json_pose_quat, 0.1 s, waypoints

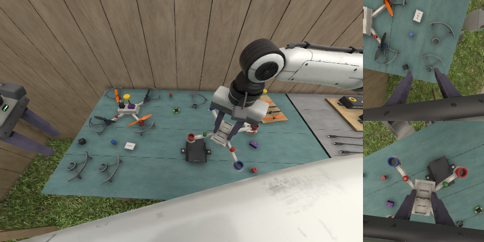R 328 -214 139, 0 -1 -100, 74 68 -1, 42. L 410 350 162, 0 0 -100, -100 -10 0, 60. Base. Camera 142 -17 514, 58 -14 -80, -23 -97 0
{"right": {"position": [0.328, -0.214, 0.139], "rotation": [0.000, -0.403, -0.915, 0.003], "gripper": 0.042}, "left": {"position": [0.410, 0.350, 0.162], "rotation": [0.000, 0.741, -0.672, -0.001], "gripper": 0.060}, "base": [0.000, 0.000, 0.000]}

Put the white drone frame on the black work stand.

{"right": {"position": [0.323, -0.159, 0.120], "rotation": [0.000, -0.250, -0.968, -0.001], "gripper": 0.031}, "left": {"rotation": [-0.001, 0.743, -0.669, -0.003]}}
